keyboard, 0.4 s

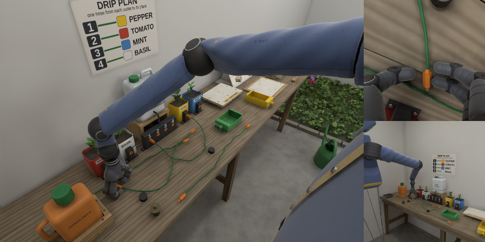R -297 814 548, 0 100 0, -35 0 -94, 31, tips 0 -28 159, 15 26 160, -15 25 160. Base. Camera 1566, -1 61 79, 100 2 0

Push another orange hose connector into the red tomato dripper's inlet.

> x8 thumb 0 4 0 index 0 -4 0 middle 0 -6 -1
